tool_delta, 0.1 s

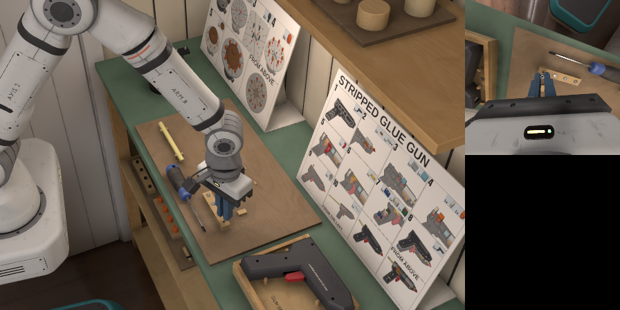R -15 980 842, 0 100 0, -75 0 67, 7. Base. Camera 1035, 0 69 72, 100 0 0

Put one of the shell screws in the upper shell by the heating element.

R502470461500500500493 B500500500
